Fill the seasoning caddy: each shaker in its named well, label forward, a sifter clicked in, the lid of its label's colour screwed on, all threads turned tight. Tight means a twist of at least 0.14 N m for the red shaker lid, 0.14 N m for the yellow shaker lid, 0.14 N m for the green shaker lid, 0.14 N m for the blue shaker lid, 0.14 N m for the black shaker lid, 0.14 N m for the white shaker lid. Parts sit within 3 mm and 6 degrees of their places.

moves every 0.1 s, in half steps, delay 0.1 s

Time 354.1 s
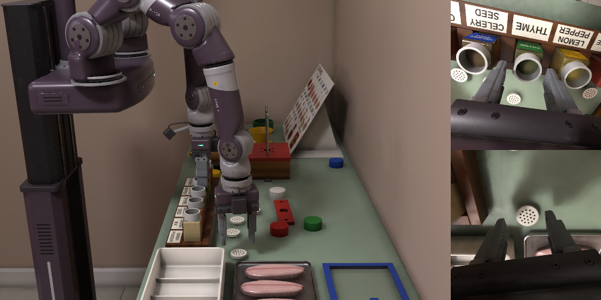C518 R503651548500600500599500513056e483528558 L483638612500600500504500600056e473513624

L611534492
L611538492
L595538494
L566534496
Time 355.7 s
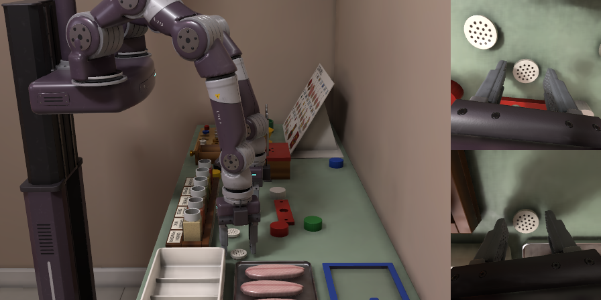C518 R504658547500600500599500513056e484535557 L515658609500600501504499600056e487541631

hold
R497498501
hold
hold
hold
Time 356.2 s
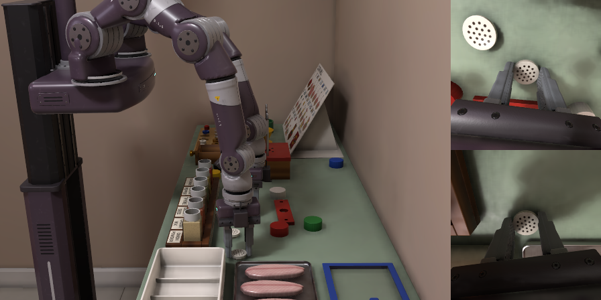C518 R504659547500600500599500513037e484536557 L515658609500600500504500600037e487541631

R494474504500492500500 L497476503
R489448506500484500500 L490450503
R477426510500468500500 L477424504500498500500
R464416514500454500500 L457416506
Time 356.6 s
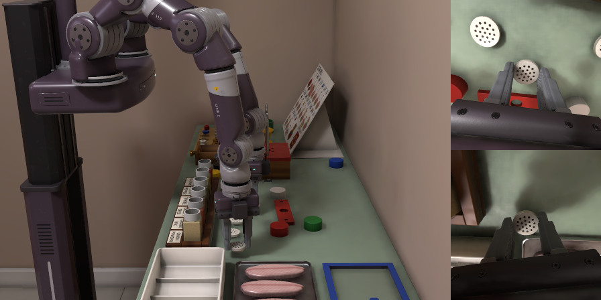C518 R503652548500600500598500521037e483530557 L514652609500600500504500600037e487536631

R456410519500438500500 L432410508
R451412521502428501500 L412414510502498501500
R446424522501424503500 L402426513502496501500
R445438524501422503500 L400440514
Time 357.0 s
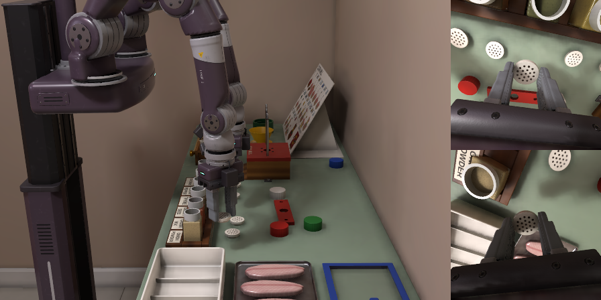C518 R494634551501600500578499562037e477512559 L500634610501600500502500600037e481515629

R445456524501422503500 L409462513501498503500
R448474522502424501500 L423480510501498503500
R454490518500432500500e478488506 L446494507
R462498515500444500500e472498510 L465500506e488498493
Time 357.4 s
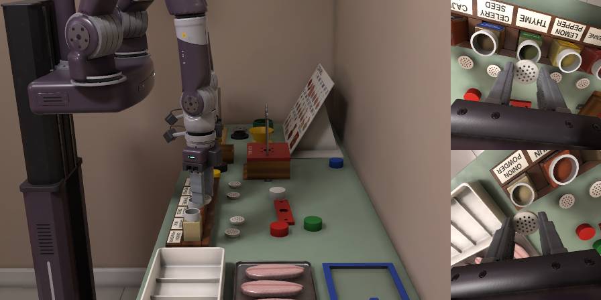C518 R483627555501600500534500594037e471502561 L482628612500600500500500600037e471504626

R471504512500460500500e477504508 L483502504e497500490
R481504510500476500500e488504502
R491504505500488500500e498506499
Re500504500
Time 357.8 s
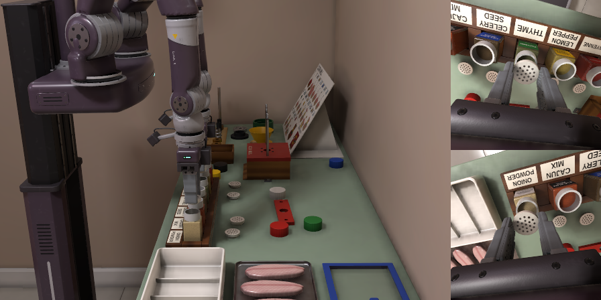C518 R478628557500600500508500600037e467502563 L479628612500600500500500600037e469503625

hold
hold
R494510504 L499510504
R491522507 L499522504
R493526506 L499526504
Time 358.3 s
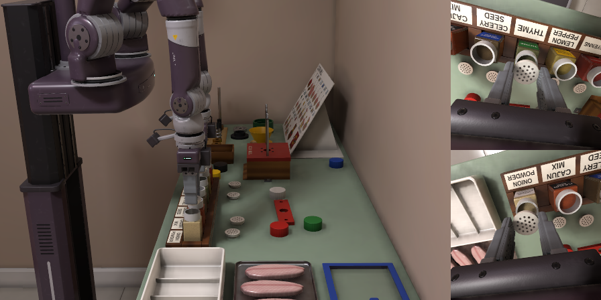C518 R477629557500600500508500600037e468503563 L480629613500600500500500600037e470504625

R497522503 L499520502
R497518503 L499516504
R499514504 L497514503
R499514502 L497516503
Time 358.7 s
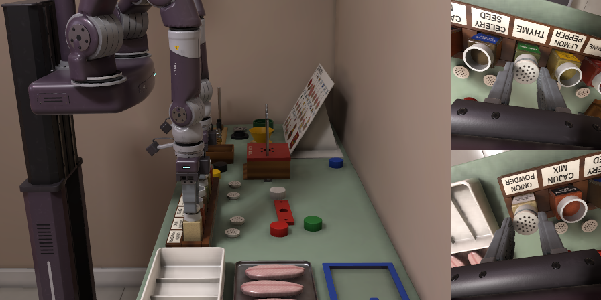C518 R477634558500600500508500600037e469508562 L480634613500600500500500600037e471508623

R497514501 L497516501
R497518501 L499520502
R497520501 L499522502
R499510504e489512506 L499514502e504518495
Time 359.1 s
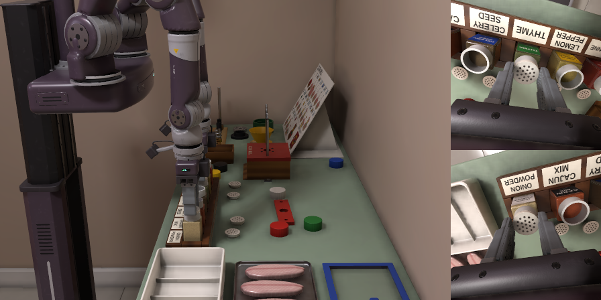C518 R477635558501600499508501600037e470509562 L480635613500600500500500600037e471510623

R499502502e486502509 L499504504
R497498501e497498503 L499502502e500502500
R499496504e503496499 L499498502
R499492504e500494500 L497496501
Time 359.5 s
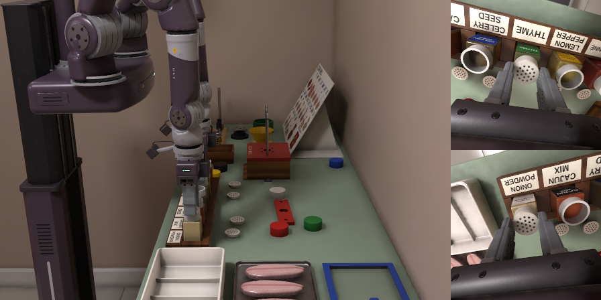C518 R477635558501600500508500600037e468509563 L480635613500600500500500600037e471510623

Re503494499 L497494503e498498499
R497492503
hold
hold
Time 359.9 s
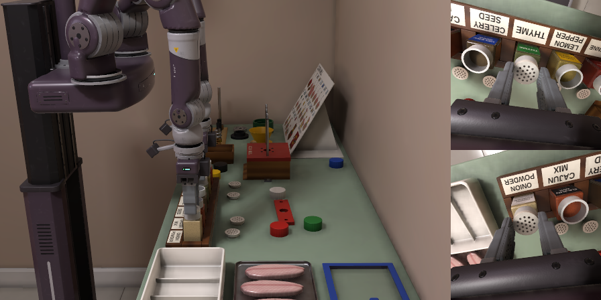C518 R477634558501600500508500600037e469508563 L480634613500600500500500600037e471509623

L499498502
R497500501
R497502501e495506502 L499502502e501500498
R497504501500500500513e495508502 L497504501498500499513
R499502502e499506502 L497504503
